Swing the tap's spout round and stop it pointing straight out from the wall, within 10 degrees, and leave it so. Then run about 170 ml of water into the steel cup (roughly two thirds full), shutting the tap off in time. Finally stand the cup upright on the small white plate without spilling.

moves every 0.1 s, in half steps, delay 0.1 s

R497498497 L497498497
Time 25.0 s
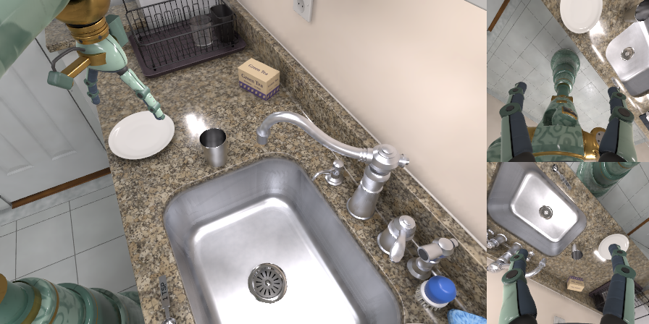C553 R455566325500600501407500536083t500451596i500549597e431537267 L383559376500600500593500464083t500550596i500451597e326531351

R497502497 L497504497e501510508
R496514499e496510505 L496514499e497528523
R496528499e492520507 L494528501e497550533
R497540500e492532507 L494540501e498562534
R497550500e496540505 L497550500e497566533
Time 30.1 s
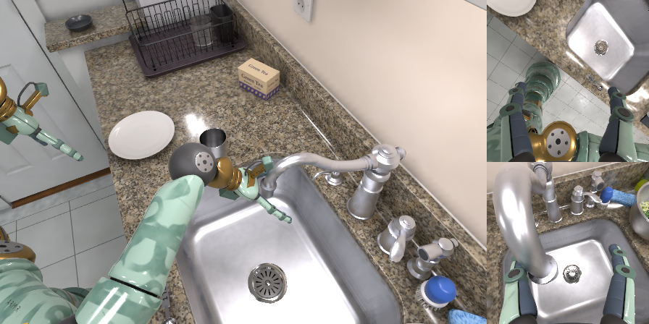C553 R506615319574566514519500402083t500451597i500549597e445596257 L414595333523597512586486451083t500550596i500451597e346568347

R514498463500492500500
R508498478500494500500t500500499
R502498488
hold
hold
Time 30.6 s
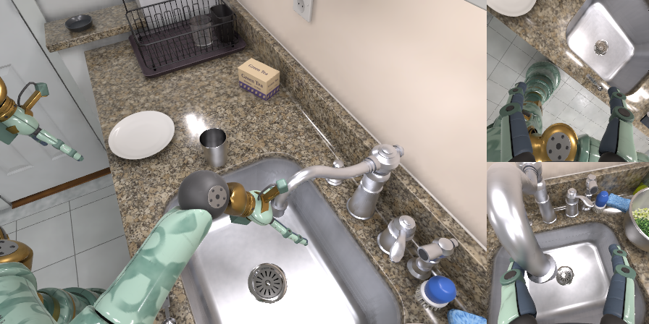C553 R510615310572566519525500403083t500451596i500549597e441595252 L414595333523597512586486451083t500550596i500451597e346568347

hold
hold
Rt500500501
R494496498 L494498498
R494494498
L494498498
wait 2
R483500502500496500500
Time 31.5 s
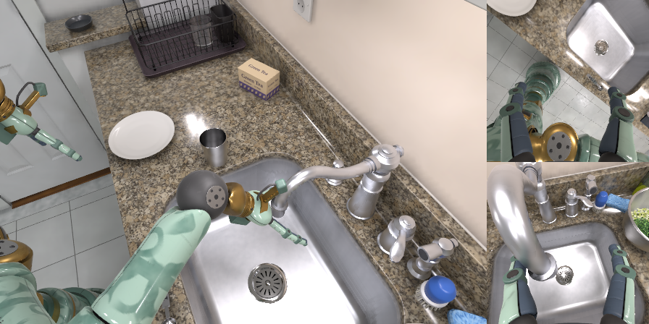C553 R509615310572566519525500403083t500450597i500549597e441595252 L414595333523597512586486451083t500550596i500451597e345568347

R467502507502490501500
R443514516501480498500
R431532529502474494500
R434550547504472488500
R443564565506472487500
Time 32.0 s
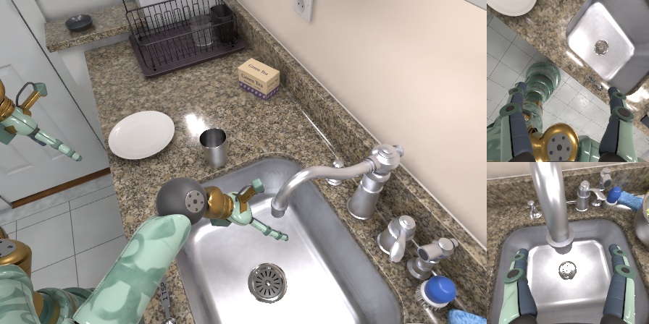C553 R499619314571565528537500407083t500451597i500549597e437595247 L414595333523597512586486451083t500550596i500451597e345568347

R452566579507472488500
R457562586508474491500
R459552590505478494500
R458542594501480498500
R458530594497480503500
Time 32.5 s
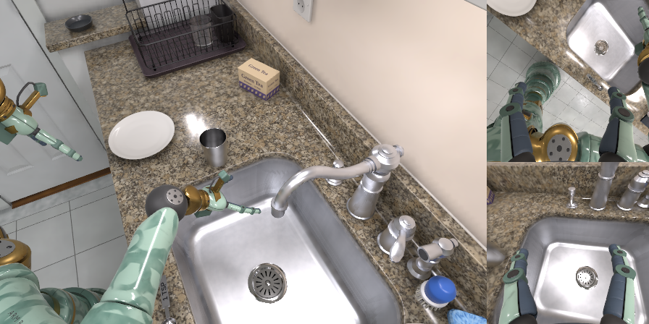C553 R487635335567556548558500419083t500451597i500549597e445603253 L414595333523597512586486451083t500550596i500451597e345568347

R459520593495482506500
R460512588492484509500
R461506587488484511500
R464500584487484513500
R464500584486486514500e509554607
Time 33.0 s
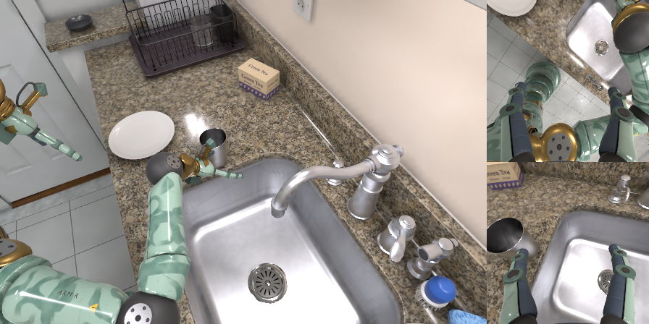C553 R477641360555563555571500429083t500451597i500549597e456621274 L414595333523597512586486451083t500550596i500451597e345568347

R464502586483486515500e500540612
R465504585483484515500e490530612
R473512576484484513500
R482518560487486510500
R491518537492490507500
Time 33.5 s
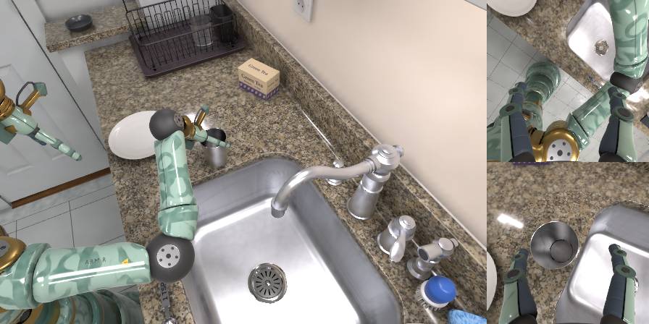C553 R468643383538577551580500440083t500451597i500549597e455632302 L414595333523597512586486451083t500550596i500451597e345568347

R497512516
R500504503500498500500
R498500499
hold
L496498499
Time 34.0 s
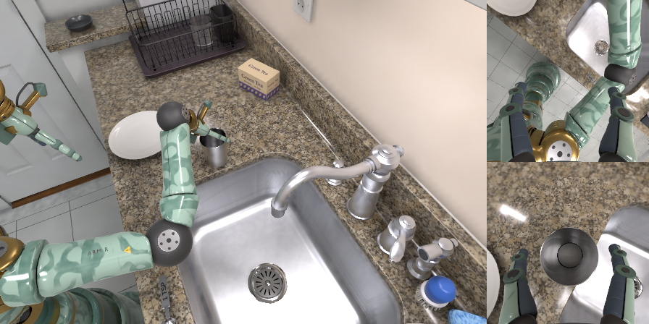C553 R468646388533580549583500444083t500451597i500549597e453633307 L414595333523597512586486451083t500550596i500451597e345568347

R497500497t500503500i500495500
R497506497t500505500
R497516497i500496500
R497530497t500503499i500496499
R498540496t500503500i500496500
R498534499t500503500i500496500
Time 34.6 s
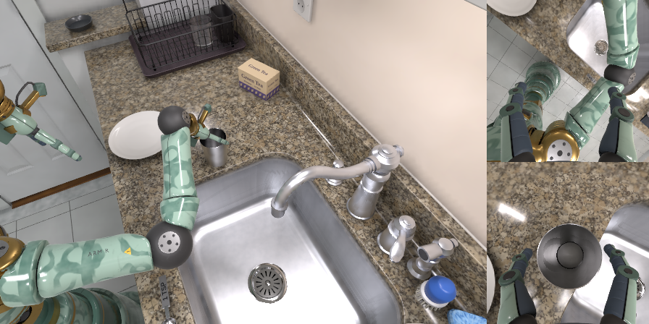C553 R468650388533580550583500444076t500456597i500543597e453634306 L414595333523597512586486451083t500550596i500451597e345568347

R498522499t500503500i500495500
R497510497t500503500i500495500
R497502497t500503500i500495500
Rt500503500i500495500
Rt500502500i500495500
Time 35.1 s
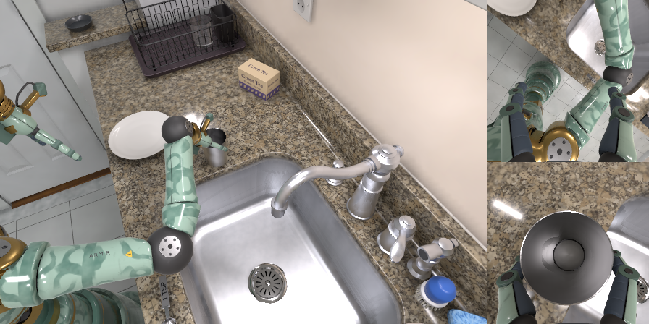C553 R468655388534580550583500444065t500461596i500536597e453636305 L414595333523597512586486451083t500550596i500451597e345568347

R497494497t500510501i500483500
R498484496t500518500i500472497
R503470490500502500500t500521500i500470496
R516460467500506500500t500522499i500469494
R531456443500510500500
R543468421500516500500
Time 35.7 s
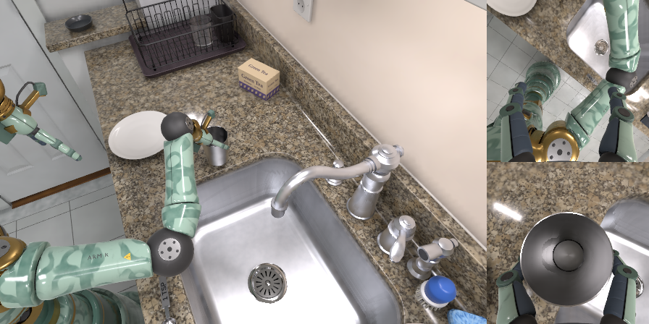C553 R471649383535580549581500441061t500463597i500535597e454634303 L414595333523597512586486451083t500550596i500451597e345568347

R547484409500518500500
R548500405500520500500
R546512404498522499500
R544524407500520497500
R541534410500518500500
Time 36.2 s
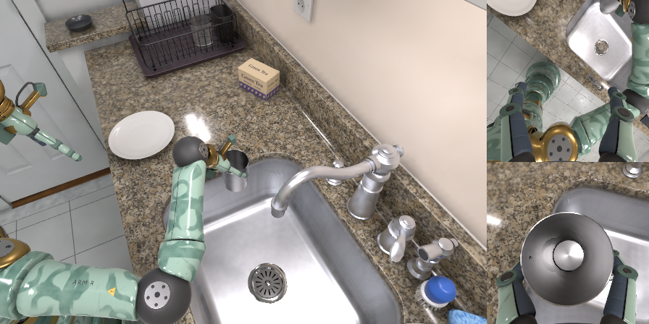C553 R484649359543580541569500428061t500463597i500535597e457626282 L414595333523597512586486451083t500550596i500451597e345568347

R540546412500516500500
R539554416500512500500
R535562421500508500500
R534570425500508500500
R531576430
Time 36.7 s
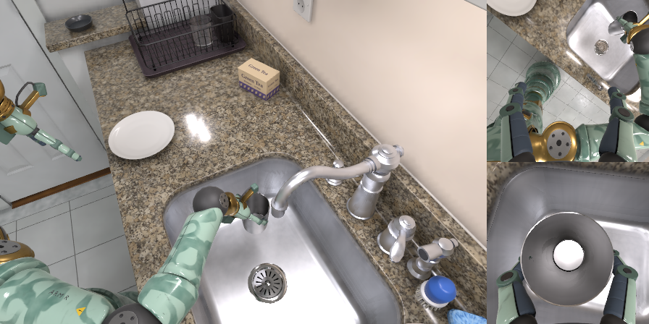C553 R495663337547580536560500420061t500463597i500535597e453613265 L414595333523597512586486451083t500550596i500451597e345568347

R530578434498504499500
R526582439
R524588445501502498500
R519592454501504498500
R513594464500504500500
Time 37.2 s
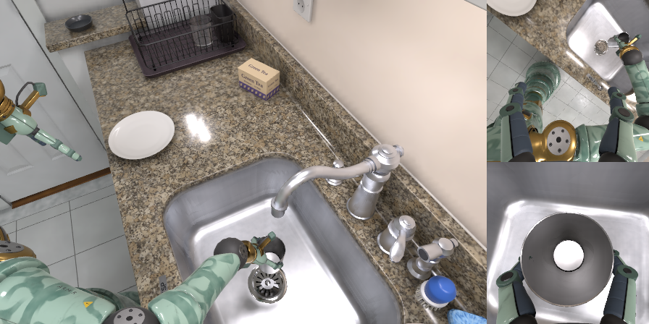C553 R503686321549580535558500418061t500463597i500535597e452613264 L414595333523597512586486451083t500550596i500451597e345568347

R507590475500504500500
R503580484
R498564493
R497550497500502500500
R497532497
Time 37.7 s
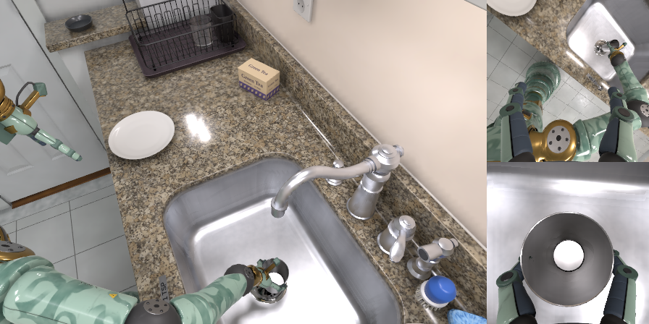C553 R505708316549580533556500417061t500463597i500535597e454626270 L414595333523597512586486451083t500550596i500451597e345568347

R496518499
R496506499
hold
hold
R497500497t500516500i500476497
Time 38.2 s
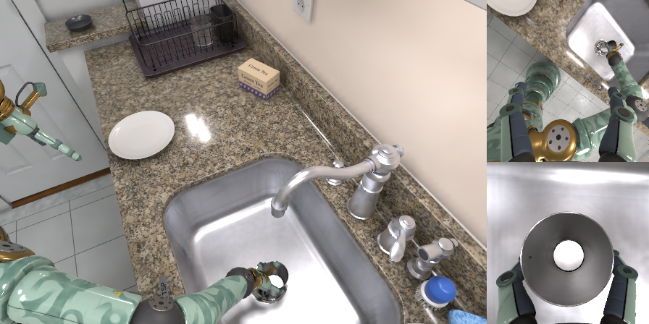C553 R505712316549580533555500417061t500463597i500535597e454630271 L414595333523597512586486451083t500550596i500451597e345568347

Rt500505500i500491500
R496498499t500499500i500501500
R496494499t500497500i500503500
R496488499t500495500i500504500
R497478497t500490500i500513500
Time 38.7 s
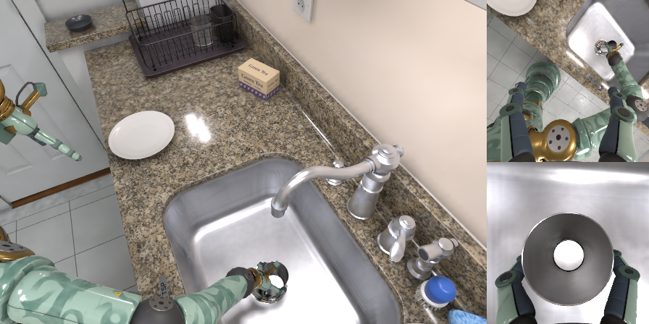C553 R505711316549580533555500417068t500460596i500538597e454630272 L414595333523597512586486451083t500550596i500451597e345568347

R497466497t500491500i500511500
R496456499
R496460499
R496472499
hold
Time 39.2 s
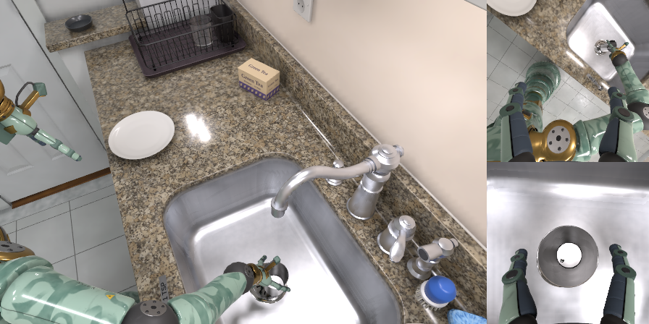C553 R505703316550580533555500417083t500450596i500550597e454624269 L414595333523597512586486451083t500550596i500451597e345568347

hold
hold
R498482499499496494500t500509500i500488500
R500462497496492489500t500513500
R509434495491484480500i500489500
